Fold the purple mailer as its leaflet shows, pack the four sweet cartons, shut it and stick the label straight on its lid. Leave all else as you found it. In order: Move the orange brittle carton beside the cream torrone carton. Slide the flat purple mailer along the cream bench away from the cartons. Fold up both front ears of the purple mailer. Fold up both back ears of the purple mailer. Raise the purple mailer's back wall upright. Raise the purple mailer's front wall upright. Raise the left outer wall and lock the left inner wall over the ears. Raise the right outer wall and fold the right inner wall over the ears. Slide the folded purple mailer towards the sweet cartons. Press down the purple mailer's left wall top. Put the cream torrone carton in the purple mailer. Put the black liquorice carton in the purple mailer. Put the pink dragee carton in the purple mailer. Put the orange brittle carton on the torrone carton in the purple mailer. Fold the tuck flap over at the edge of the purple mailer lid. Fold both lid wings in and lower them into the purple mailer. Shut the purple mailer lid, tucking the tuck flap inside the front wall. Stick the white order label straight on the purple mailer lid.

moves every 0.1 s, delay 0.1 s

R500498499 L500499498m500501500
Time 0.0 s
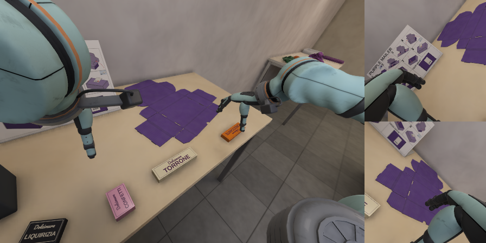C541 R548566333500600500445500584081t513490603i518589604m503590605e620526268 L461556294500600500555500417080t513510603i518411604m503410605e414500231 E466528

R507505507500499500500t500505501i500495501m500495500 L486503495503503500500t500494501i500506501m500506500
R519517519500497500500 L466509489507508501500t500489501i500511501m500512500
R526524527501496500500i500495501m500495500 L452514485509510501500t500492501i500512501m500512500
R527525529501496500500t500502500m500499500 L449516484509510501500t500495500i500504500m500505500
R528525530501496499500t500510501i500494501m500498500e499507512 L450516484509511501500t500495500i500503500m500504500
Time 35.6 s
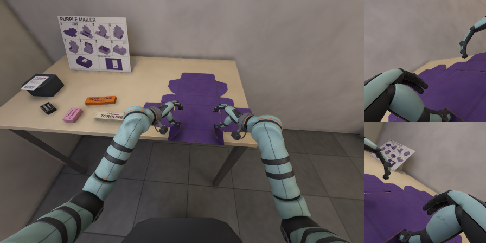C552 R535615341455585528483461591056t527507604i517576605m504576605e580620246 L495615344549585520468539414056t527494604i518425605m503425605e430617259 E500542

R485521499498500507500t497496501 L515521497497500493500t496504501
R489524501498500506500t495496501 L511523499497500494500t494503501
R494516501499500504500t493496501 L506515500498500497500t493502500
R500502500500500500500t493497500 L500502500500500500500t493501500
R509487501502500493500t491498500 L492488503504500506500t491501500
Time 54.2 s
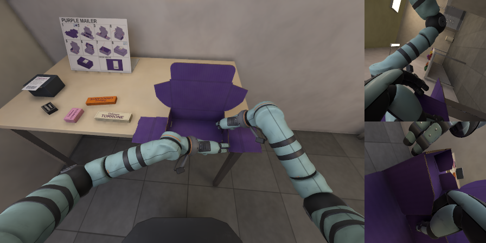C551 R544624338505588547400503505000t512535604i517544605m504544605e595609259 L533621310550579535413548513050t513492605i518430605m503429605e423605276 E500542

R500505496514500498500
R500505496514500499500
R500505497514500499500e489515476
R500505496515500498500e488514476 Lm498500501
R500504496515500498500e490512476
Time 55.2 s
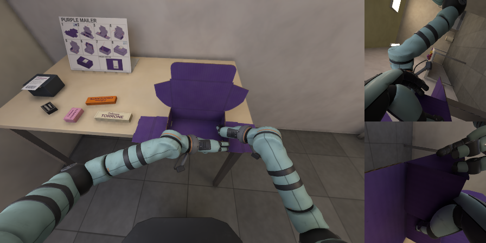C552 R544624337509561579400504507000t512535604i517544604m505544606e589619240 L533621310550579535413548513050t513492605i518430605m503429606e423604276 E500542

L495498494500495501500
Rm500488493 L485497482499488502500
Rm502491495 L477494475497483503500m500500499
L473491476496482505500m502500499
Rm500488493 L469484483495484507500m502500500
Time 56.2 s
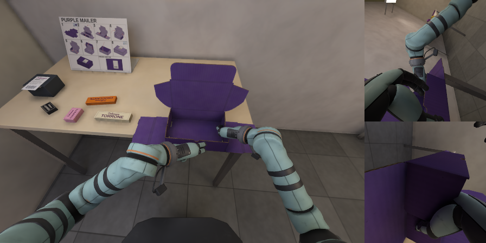C551 R544624337508561579400504507000t512535604i517544604m505544606e589619240 L506608300518592536409529470050t513492605i518430605m504429606e419614260 E500542

L452499503497496489500e452497461
L450507505499498485500e449496443
Ri499482491m500487492 L449509506500499482500e453491437
L449509506501499481500e460485440
L452511506502498482500e469483447
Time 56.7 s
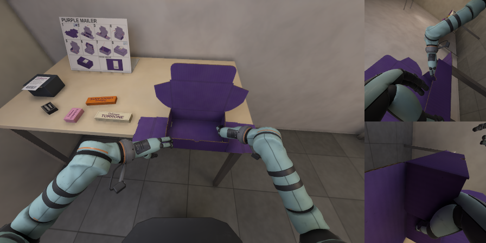C551 R544624337508561579400505507000t512535604i517544604m504544606e589619240 L480608302534589532419545461050t513492605i518430605m504429606e396611239 E500542

Ri498483491m502491495 L456513507503497483500e482487455
L464517507505494484500
L476524506508491486500
L485529505510489488500
Rm501489494 L490530505510488489500
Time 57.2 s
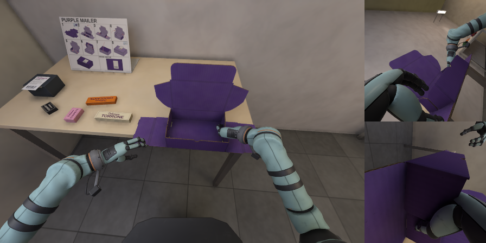C551 R544624337508561579400505507000t513534604i519544605m503544606e590619240 L459617305557571542441571461050t513492605i518430605m504429606e392609213 E500542

L491530505511489490500
L491529505511489490500
Rm503491495 L491529505511489490500
L491530505510489490500
L491529506510489490500
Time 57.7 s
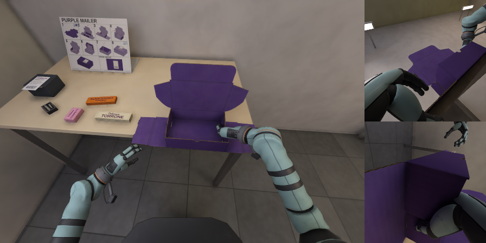C551 R544624337508561579400504507000t513534604i519544605m502543606e589619240 L453633309558547567466588467050t513492605i518430605m504429606e422622203 E500542

Rm501489493 L492527508510489490500
L494523513508491492500
Rm500488493 L498514523504494495500
Rm498486492 L501503527501497498500
L502494525
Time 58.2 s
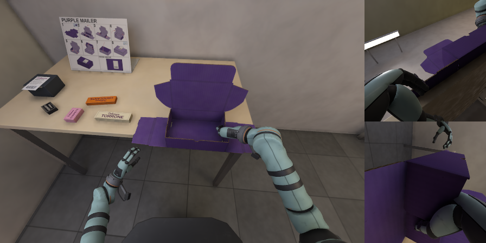C551 R544624337508561579400504507000t514534604i519544605m506544606e589619240 L449646317551526582486597478050t513492605i518430605m504429606e437627215 E500542

Rm500488493 L501486517499501501500
L500477507498503501500
L500470501497505502500
Rm501490494 L502464499497508503500e475497491
L505463499495510504500e466495495
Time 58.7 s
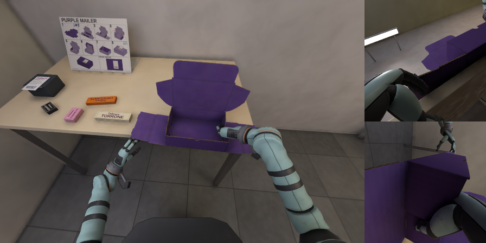C551 R544624337508561579400504507000t513534604i519544605m503543605e589619240 L450637325554528579484596476049t513492605i518430605m504430606e434627218 E500542

L507466498493512506500m499499499e460492500
L509469498493513507500e455489507
L510471499492514508500e452485514
R499504500 L511475501492515509500m500499500e454481523
R499502499 L512478505494515508500e460479531
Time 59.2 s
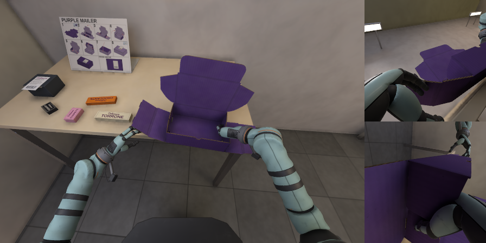C551 R545624337508560580400504507000t514534604i519544605m504542605e589619240 L454620324565545561467589470050t513492605i518430605m503429605e411621220 E500542

R499501499 L513481507495516508500e468479537
R500500499 L514483508496517508500e476479541
R500498500 L515484509496517507500m501501500
L515484508497517507500i500498500
L516486508498518506500
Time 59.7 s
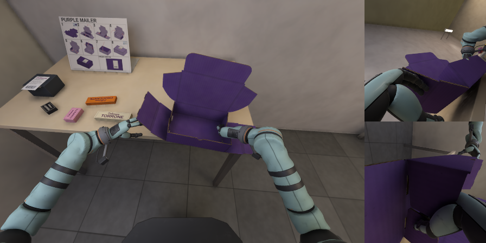C552 R544623337508560579400505507000t516534604i519544605m504541605e590619240 L462611326572560534445580475049t513492605i517430605m503429605e395610239 E500542

L517489509498518505500
Rt502531483m500492496 L518491510499518505500i501498500
L518492509500518505500
L514494507500514503500
Rm502494496 L507496503i500497500
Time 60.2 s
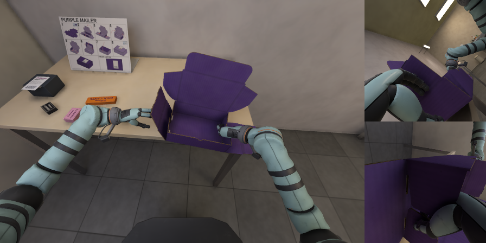C552 R544623337508560579400505507000t515534604i519544605m502541605e589619240 L471606331573568507432573495049t513492605i518430605m504430605e397600262 E500542

L502498499500501501500
hold
L500499499
Rt501531482m500492495 L505498501500503500500
L514497503500508502500i499497501
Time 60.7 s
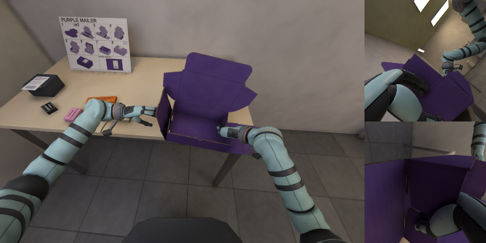C552 R544623337508560579400505507000t515534604i519545605m505541605e589619240 L472606332572569503431572498049t513492605i518430605m504430605e398599266 E500542

R500500499 L520499503500508502500
L523503500
L522506498500500501500
L521509497500500503500i500497499
L518510497500500508500i499494499
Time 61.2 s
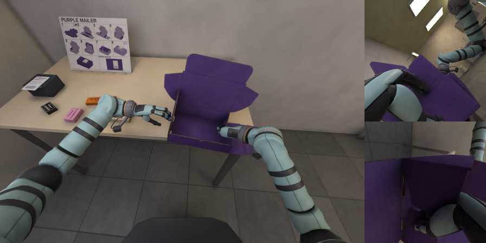C552 R545623337508560580400505507000t516534605i519545605m507541604e590619240 L482607332571571496429571505048t513492605i518432606m504430605e405598272 E500542

L514508499501499513500i499491499
L512507499501499517500i499487500m499496501
L511508499501499519500i499485500
L508507500501499516500i499483500m499493502
Rt499533482i497481490m498494497 Li499481500m499492502
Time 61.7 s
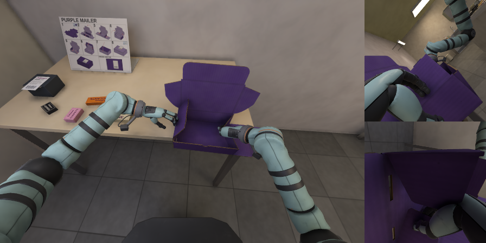C551 R545623337510560579400505508000t516532605i519545605m506540604e590619240 L487612332552586497415552505043t513492605i518438604m504434604e405593277 E500542

Li499480500m499492502
Li499479500
Rm499495497 Li499479499m499493502
L502502499i500497500
L501502499500500501500i501510501
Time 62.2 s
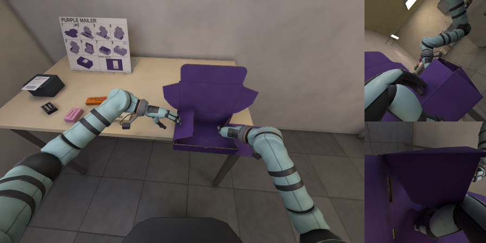C552 R545624337510560579400505508000t516533605i518545605m505540605e589619240 L487613332546589497412546505055t513492605i517417605m504430605e405592278 E500542

Li501512501
Li500510500m499493502
hold
L502502498500500502500t500497500i500502500m499500501e500497502
Rt499532482i498480489m499496497 L508504495500500504500t500495500i500506500m500504500e501496504
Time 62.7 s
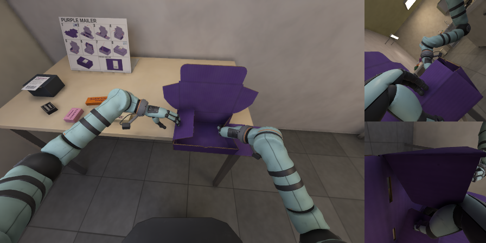C552 R545624337510560579400505508000t516533605i518545605m504540605e589619240 L487613332546589497412546506050t513492604i517429605m503430605e405592278 E500542

L514507493500499506500m500505500
L516509492500499507500t500496500i500505500m500504501
Rt499532482m501497498 L517512491500500508500t500496500i500505501m500502503
L514514492500500509500t500496500i500505500
L509514494500500510500t500496500i500505500m501496503
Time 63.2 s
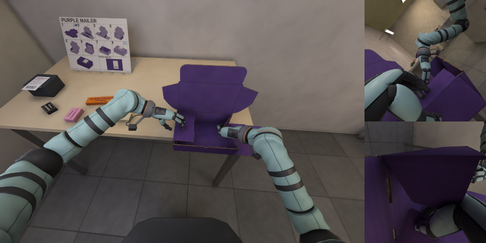C551 R545624337509560579400505508000t514534604i517546605m503541605e589619240 L493614330539592498408539505037t513487605i517436605m503438602e406590281 E500542

Rt499529483i499478488m501494497 L504511497501500512500t500499500i500501500m501499501
L500514498501500514500t501491499i500503500m500501500
L497515499501500515500
L494516499500500515500
L492518500500500513500i500505499
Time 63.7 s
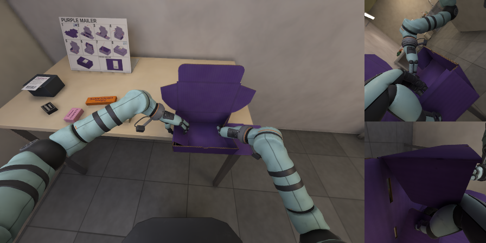C551 R544623337509560580400505508000t514535604i517546605m504542605e589619240 L495619328518598500402518505037t512485604i517437605m503435605e409585286 E500542

L490519501500500511500
L490519501
L490518501
hold
L490517501
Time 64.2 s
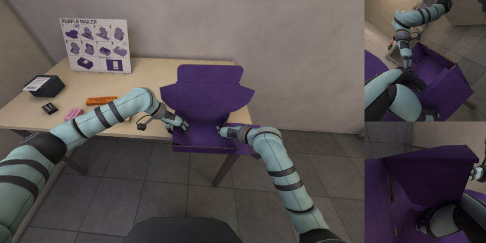C551 R544623338509560580400504507000t514535604i517546605m505542605e588619241 L493620329508600500400508506038t513481604i517431604m503429605e409582289 E500542

hold
Rt499528484i499478488m499492496
L492515500t500498500
hold
Rt499528484m502494497 L491515500m501510499
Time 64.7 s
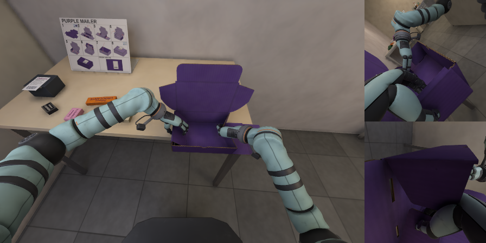C551 R544623338508560579400504507000t513535604i517546605m502542605e588619241 L492621329508600500400508506039t513481604i517431605m503428605e409582289 E500542

hold
L492514501
Rm500492496
L493512500
hold
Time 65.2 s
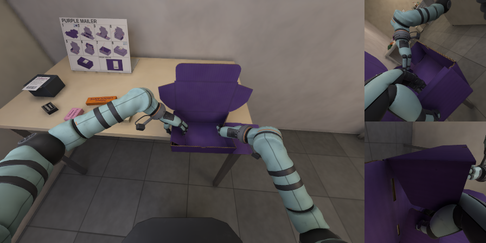C551 R544623338508560579400504507000t513535604i517546605m504543606e588619241 L492621329508600500400508506039t513482604i518431604m503429605e409582288 E500542

hold
L492512500
hold
L493511500
Rt499528485 L493511500
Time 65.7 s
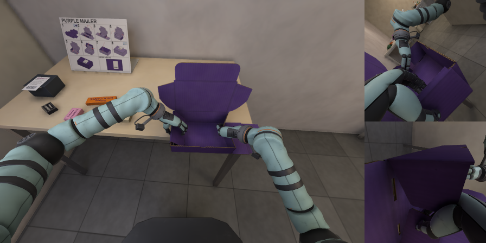C551 R544623337508560579400504507000t513536604i517546605m502543606e589619241 L491621329507600500400507506039t513482604i518431605m503429605e408582288 E500542

hold
L493511500
L492511500
hold
L493511500
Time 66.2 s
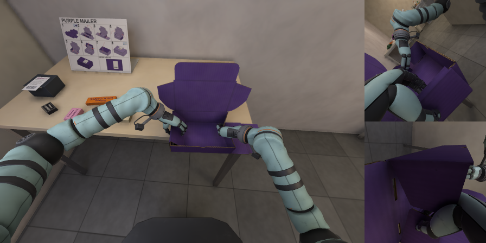C551 R544623337508560579400504507000t512535604i517546605m502543606e589619241 L491621329507600500400507506039t513482604i517431605m503429605e408581288 E500542

hold
L493511500
hold
L492511500
hold
L494511500
hold
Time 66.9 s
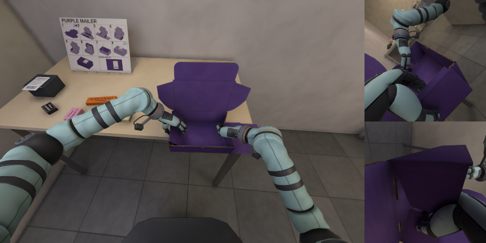C551 R544623337508560579400504507000t512535604i517545605m502543606e589619241 L490621329507600500400507506038t513481604i517431605m503429605e408581288 E500542

hold
hold
Rt498528484m502491495
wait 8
L494510500
hold
hold
Rt499528485m503490495
hold
hold
L497505498500500502500
L499501498500500500500
R501500502 L498501501500501500500
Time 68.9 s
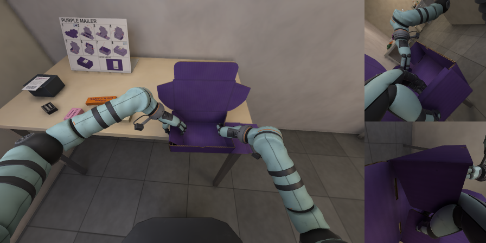C551 R544623337508560579400504507000t511535604i517545605m501543606e589619240 L491621329507600500400507506038t513483604i517433605m503431605e408581288 E500542

R503500502 L496501505500502501500t501495499m500505500
R503500502 L495502508500502501500i500507500
R504500502m503489493 L496502509500502501500t500495499
R504500502 L496502509501502501500t499495499
R504500502 L496502508501502501500
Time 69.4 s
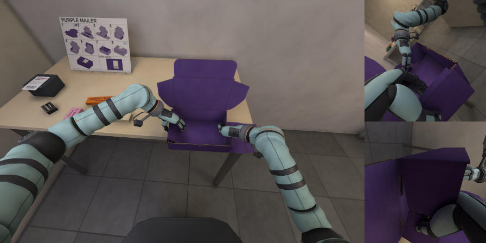C551 R546623338508560579400504507000t511534604i517544604m503543606e590619241 L490620332508600500401508509037t514484605i518435605m503434606e410581288 E500542

R503502502t499530483m500491495 L497502505m500503499
R502505502 Lt499496499
R501508501 L498502501t499497500i500505500
R501510501t500530483i499482490m498492496 Lt499498500i500504500m500502500
R501510502t506531482i499484491m498489493
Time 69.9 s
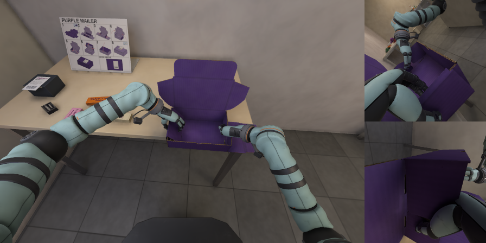C551 R546623338508561579400504507000t511533604i517543604m506543605e591618241 L489621334508600500401507511037t513485604i518435605m503434605e411581290 E500542

Lt500499500
Li500504500
Lm500501500
Lt499500500i500503500
Lt499500500i500501500
Lt500501500i500499500m500499500
Lt500501500i500499500
Lt500502500i500498500m500498500
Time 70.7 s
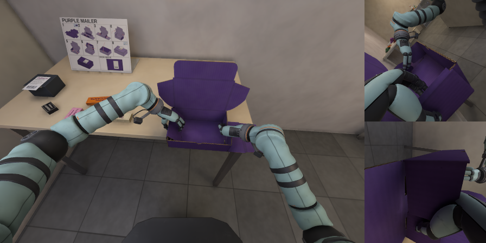C551 R546624339508563577400505507000t512534604i517543604m502543605e591618242 L489621334507600500401507511039t513486605i518434605m503433606e411581290 E500542

Lt500503500i500498500m500497500
Lt500506500i500495500m500495500
Lm500495500
Li500496500m500498500
hold
L501499500499499499500
